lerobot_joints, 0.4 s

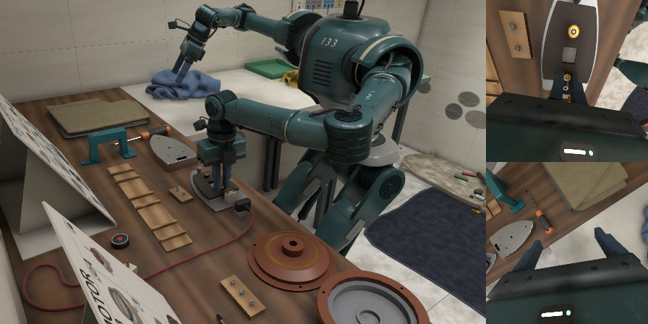R joints 100 75 -89 126 -106 81 57, 449 -313 181, 48 -4 -87, -9 -100 0, 100. L joints 80 42 -89 104 -98 87 -19, 445 168 38, -1 0 -100, -99 -16 1, 13. Torso joints 350. Base. Camera 706 964 558, -32 -82 -48, -94 35 4
{"right_j1.pos": 100.4, "right_j2.pos": 75.1, "right_j3.pos": -89.4, "right_j4.pos": 125.9, "right_j5.pos": -105.7, "right_j6.pos": 80.8, "right_j7.pos": 57.2, "right_grip.pos": 91, "left_j1.pos": 80.4, "left_j2.pos": 42.3, "left_j3.pos": -88.6, "left_j4.pos": 104.1, "left_j5.pos": -97.6, "left_j6.pos": 87.3, "left_j7.pos": -18.7, "left_grip.pos": 12, "t1.pos": 350.1, "forward.pos": 0.0, "left.pos": 0.0, "turn_left.pos": 0.0}

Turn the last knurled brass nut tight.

{"right_j1.pos": 100.4, "right_j2.pos": 75.1, "right_j3.pos": -89.4, "right_j4.pos": 125.9, "right_j5.pos": -105.7, "right_j6.pos": 80.8, "right_j7.pos": 57.2, "right_grip.pos": 91, "left_j1.pos": 81.1, "left_j2.pos": 42.3, "left_j3.pos": -89.4, "left_j4.pos": 104.1, "left_j5.pos": -97.2, "left_j6.pos": 87.0, "left_j7.pos": -56.9, "left_grip.pos": 8, "t1.pos": 350.2, "forward.pos": 0.0, "left.pos": 0.1, "turn_left.pos": 0.0}
